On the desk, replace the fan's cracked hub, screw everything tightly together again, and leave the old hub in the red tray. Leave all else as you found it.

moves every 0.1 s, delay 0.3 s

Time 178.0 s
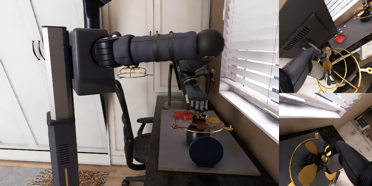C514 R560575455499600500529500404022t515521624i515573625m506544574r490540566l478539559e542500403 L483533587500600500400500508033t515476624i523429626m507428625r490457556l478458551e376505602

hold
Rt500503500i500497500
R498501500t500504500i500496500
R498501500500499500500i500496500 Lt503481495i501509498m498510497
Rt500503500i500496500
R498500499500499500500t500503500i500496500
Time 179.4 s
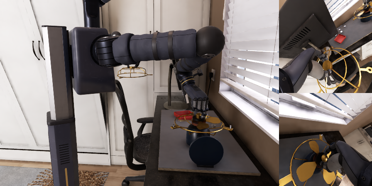C514 R560576455499600500564501423011t516529624i515566625m506544573r490540565l479539558e539498395 L483533588500600500400500508033t516476624i523429626m507428625r490457556l478458551e376504602

R497500500500449500500i504476491m500500497r500500497
R498501500500449500500m500500497r500500497l500500498e473513464
R498501499500450500500t505522492m500500497r500500497l500500498 Lt501480495
R498500498501455500500
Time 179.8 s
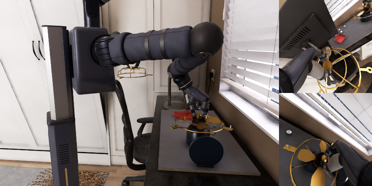C514 R560576455500600500599500489009t513530623i518565625m506544569r490540561l479539555e527499376 L483533587500600500400500508033t516476624i523429626m507428625r490457556l478458551e376504602

R497501499501460500500t504522492m500500497r500501498l500501498
R497501499500463500500
R497501499500466500500t503521493i504477492m500501498l500501499
R497501499501469500500m500501498r499501499l500501499
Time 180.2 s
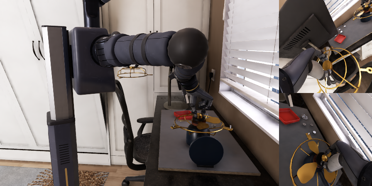C514 R560576455499600499586501551010t515530624i515565625m506544566r490540558l479539553e515503364 L483533587500600500400500508033t515476624i523429626m507428625r490457556l478458551e376504602

R497501499500470500500 Lt502481495
R497501499500469500500t503520493i504479492r500501499l500501499e527497521
R497501499500467500500t503519494i504480493r500502499
R497501499500466500500t502518494
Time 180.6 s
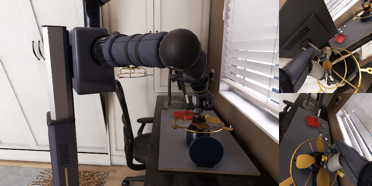C514 R560576455500600500550500586010t515530624i515565625m506545563r490541557l479541551e511504361 L483533587500600500400500508033t515476624i523429626m507428625r490457556l478458551e376504602

R497501500500462500500t503520493i503479492
R497501500500457500500t503521493i503478492
R497501499500453500500t503522492i502477491
R496501499500450501500t503523492e545500551
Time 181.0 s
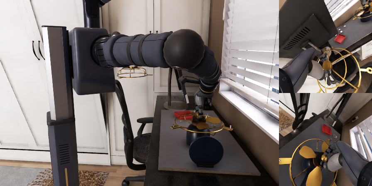C514 R560576455500600500505500600010t515529624i517565625m506545562r490543556l478542551e515504363 L483533587500600500400500508033t515476624i523429626m507428625r490457556l478458551e376504602

R497501499499449501500e544498556
R497500499499449500500
R497500499500449500500
R497501499500449500500e531503558
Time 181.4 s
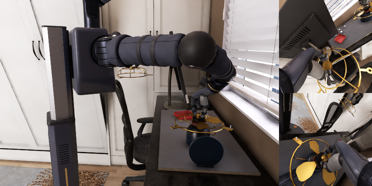C514 R560576455500600500433499574010t516529624i515564625m506545562r490543556l478542550e530503378 L483533587500600500400500508033t515476624i523429626m507428625r490457556l478458551e376504602

R497501499499449499500t502522492i504479492
R497500499499449499500e523499555
R497501499499449500500
R498501499499449499500
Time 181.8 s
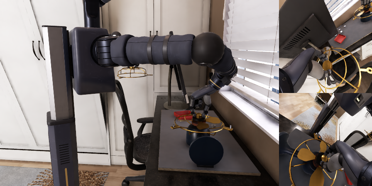C514 R560576455499600501401499516010t517529624i515564624m506545562r490543556l478542550e537503390 L483533587500600500400499508033t515476624i523429626m507428625r490457556l478458551e376504602

R498501499499456499500t501523492i503478492e511499537
R498501499499466499500
R498500499499478499500
hold
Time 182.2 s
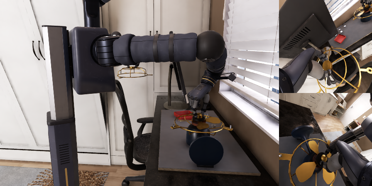C514 R560575455499600501418500443010t517529624i516564625m506545562r490543556l478542550e542501402 L483533588500600500400500508033t515476624i523429626m507428625r490457556l478458551e376504602

R498501499
hold
Rt499521493i503479493
Rt499510497i501490497
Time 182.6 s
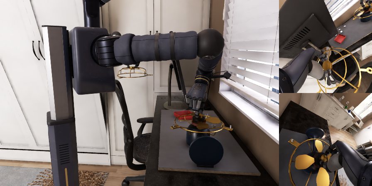C514 R560575455499600500442499419010t518529624i516564625m506545562r490543556l478542550e543500406 L483533587500600500400500508033t515476624i523429626m507428625r490457556l478458551e376504602

R498500499t500499500i500501500
R498500499500507499500t500498500i500502500
R498500499500518499500t500498500i500503500
R499500498500531499500t500497500i500503500e504509512
R499500497500543499500t500497500
R499501498500549499500t499497500m500500501r500499501l500500501e501510501
